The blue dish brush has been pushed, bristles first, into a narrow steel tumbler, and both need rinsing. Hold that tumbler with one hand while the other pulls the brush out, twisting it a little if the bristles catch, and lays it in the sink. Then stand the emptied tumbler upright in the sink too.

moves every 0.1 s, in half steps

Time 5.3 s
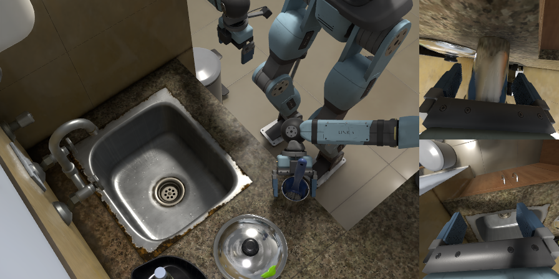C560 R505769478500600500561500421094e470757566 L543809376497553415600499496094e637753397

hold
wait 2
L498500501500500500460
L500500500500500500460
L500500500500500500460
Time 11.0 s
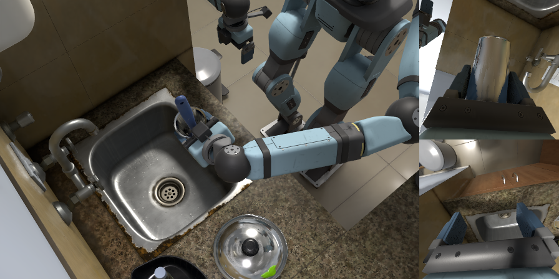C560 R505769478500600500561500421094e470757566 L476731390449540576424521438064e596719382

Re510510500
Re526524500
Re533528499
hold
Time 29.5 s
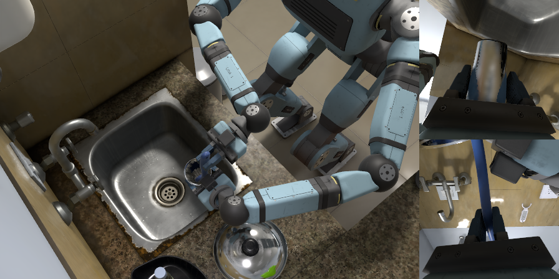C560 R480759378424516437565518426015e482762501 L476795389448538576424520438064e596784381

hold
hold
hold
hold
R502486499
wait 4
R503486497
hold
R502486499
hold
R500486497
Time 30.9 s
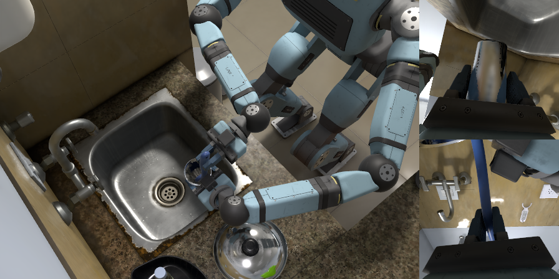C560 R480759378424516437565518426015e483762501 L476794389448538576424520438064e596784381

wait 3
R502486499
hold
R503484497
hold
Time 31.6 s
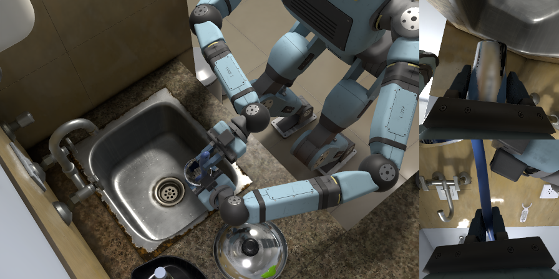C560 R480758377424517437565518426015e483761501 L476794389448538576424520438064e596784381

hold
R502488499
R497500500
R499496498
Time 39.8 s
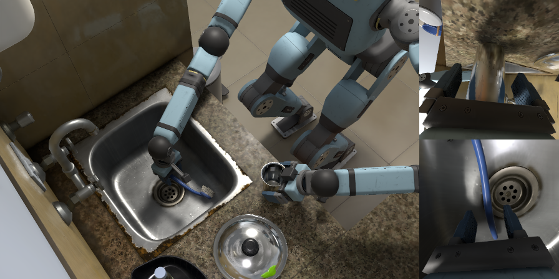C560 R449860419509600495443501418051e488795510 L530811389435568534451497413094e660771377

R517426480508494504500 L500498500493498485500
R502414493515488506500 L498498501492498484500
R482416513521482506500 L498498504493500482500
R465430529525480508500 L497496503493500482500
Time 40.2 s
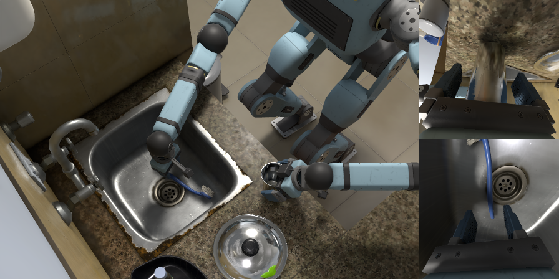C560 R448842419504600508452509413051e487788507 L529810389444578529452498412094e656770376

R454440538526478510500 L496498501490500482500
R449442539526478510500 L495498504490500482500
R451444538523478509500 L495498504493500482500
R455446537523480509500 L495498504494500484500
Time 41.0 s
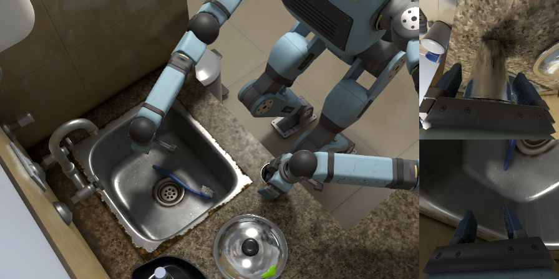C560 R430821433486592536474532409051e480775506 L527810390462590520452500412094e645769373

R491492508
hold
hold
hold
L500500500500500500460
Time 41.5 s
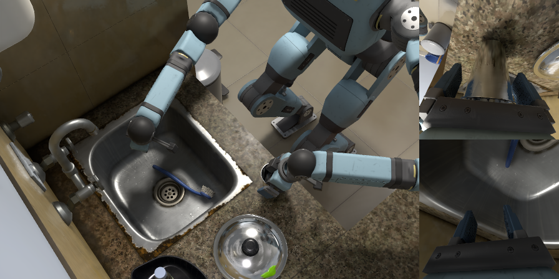C560 R430821433485592537475533409051e479775506 L527810390463591520452500412094e644769373

L500500500500500500460
L500500500500500500460
L500500500500500500460
L500500500500500500490
L500500500500500500490
L500498500500500500490
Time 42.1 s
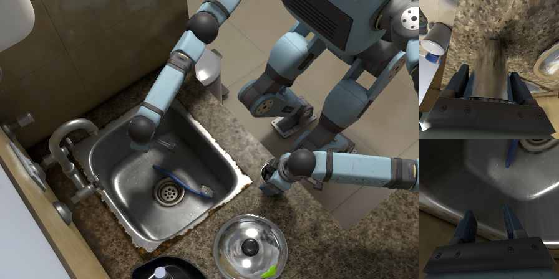C560 R430821433485592537475533409051e479775506 L527810390463591520452500412071e644769373

L497490500500498500500
L493476501
L484462500500496500500
L477454498500494500500
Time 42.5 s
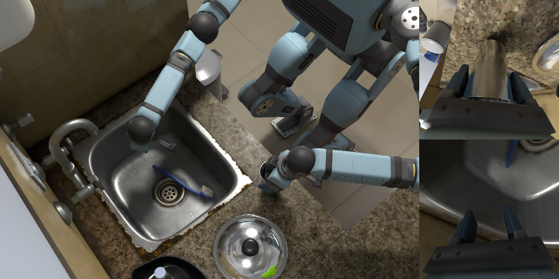C560 R430821433485592537475533409051e479775506 L526805390463591519454500411071e642768373

L459454498500490500500e458488493
L439458496500482500500e440488493
L417472494500476500500e421496495
L401488494500474500500
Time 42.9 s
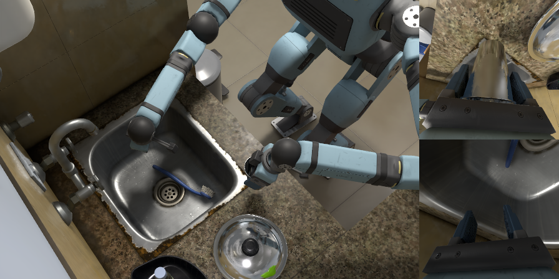C560 R430821433485592537475533409051e479775506 L513796389461591515465500406071e629766371

L396498493498472501500
L394500492498470501500
L394498492498468501500
L394500494498470501500
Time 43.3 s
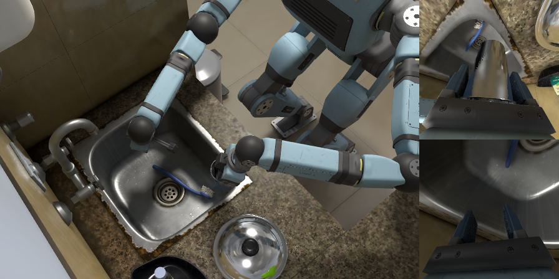C560 R430821433485592537475533409051e479775506 L489796387459591505487500401071e607768374

L394500494498470501500e402492526
L394502492498470501500e402488532
L397512492498470501500e403494539
L401526491500472500500e403502546
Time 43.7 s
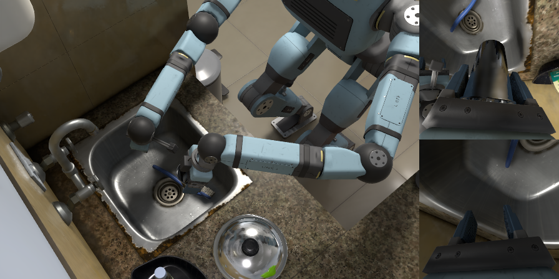C560 R430821433485592537475533409051e480775506 L466797386459591496510500400071e584766381

L416550489500474500500e419512546
L433572491498480501500e438524544
L460590492500488503500e460536533
L482602494498492501500e484544524
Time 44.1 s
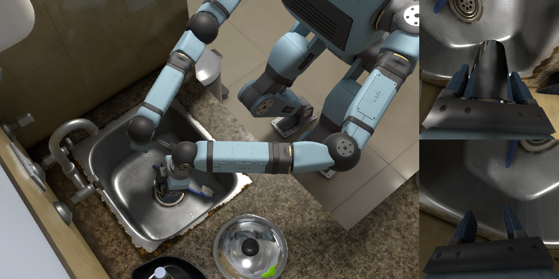C560 R430821433485592537475533409051e479775506 L451812384460591490524500403071e570771391

L496606493498496501500e495550519
L502608493e497548518
L506604495e498544517
L506594498e497542518
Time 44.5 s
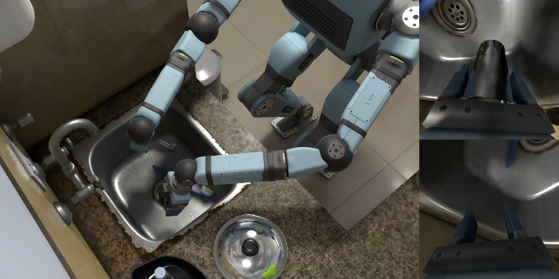C560 R430821433485592537475533409051e479775506 L450835383460591489526500403071e568781395

L505580496e495536519
L503568497e493530519
L502554499e493522516
L502542499
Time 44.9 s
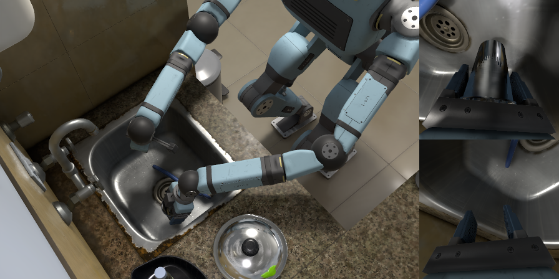C560 R430821433485592537475533409051e480775506 L451851382460591489526500403071e567788399

L501528502
L500516500
L500506500
hold
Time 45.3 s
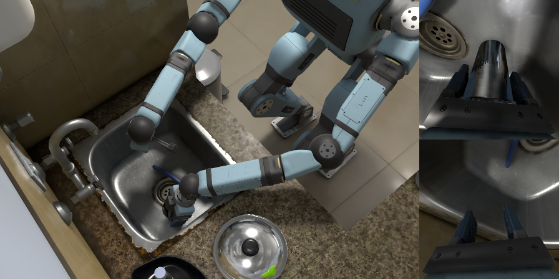C560 R430821433485592537475533409051e479775506 L451855382460591489526500403071e566790401

hold
L500500500500500500523
hold
hold
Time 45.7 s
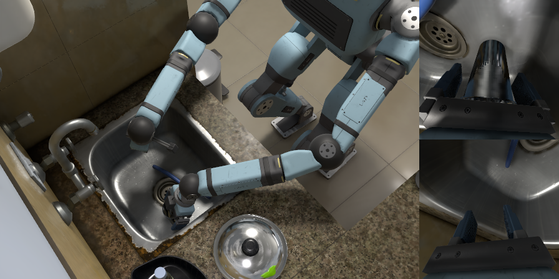C560 R430821433485592537475533409051e479775506 L451855382459591489526500403094e566790401

hold
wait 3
L503488500
L506474501
L506456501
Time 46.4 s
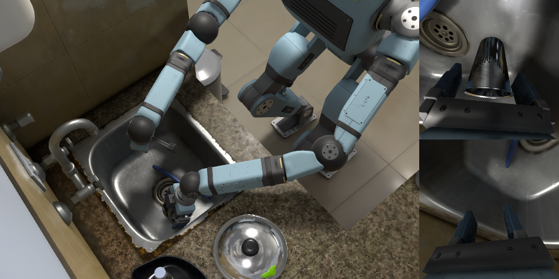C560 R430821433485592537475533409051e479775506 L452851382460591489526500403094e567789399

L507442502
L510426502
L511416504e519460469
L510408502
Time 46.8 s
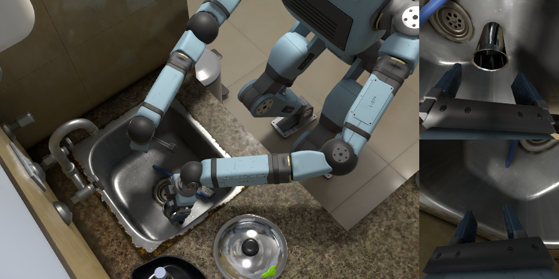C560 R430821433485592537475533409051e479775506 L454834383459591489526500403094e572782393

L507408502
L507412502
L508416501
L506428501e506464485
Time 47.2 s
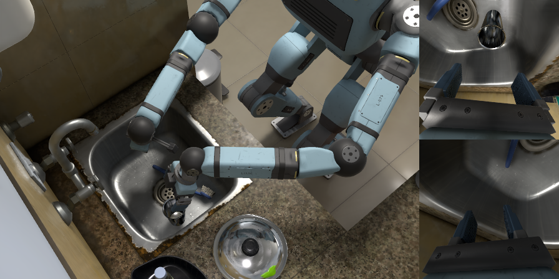C560 R430821433485592537475533409051e480775506 L456814383459591489526500403094e574774388

L503440500
L503458500
L503472500
L501486502
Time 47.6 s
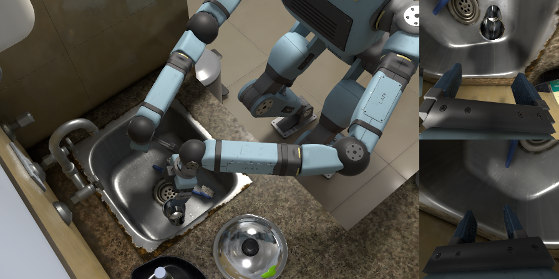C560 R430821433485592537475533409051e479775506 L456806383459591489526500403094e575769387

L500494500
hold
hold
hold
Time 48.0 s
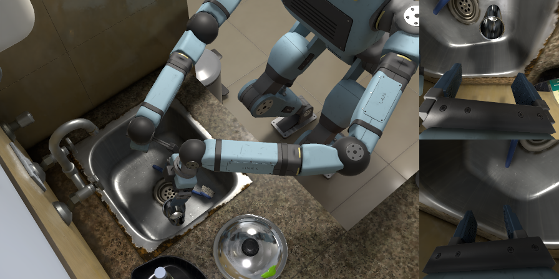C560 R430821433485592537475533409051e479775506 L456805383460591489526500403094e575769386

hold
hold
hold
hold
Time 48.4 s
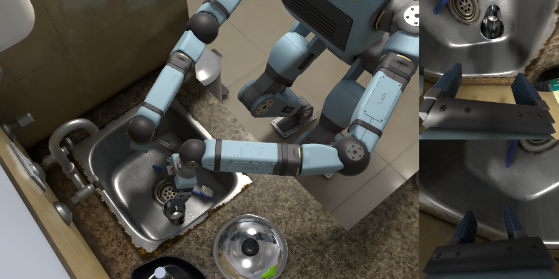C560 R430821433485592537475533409051e479775506 L456806383459591489526500403094e575769386

done
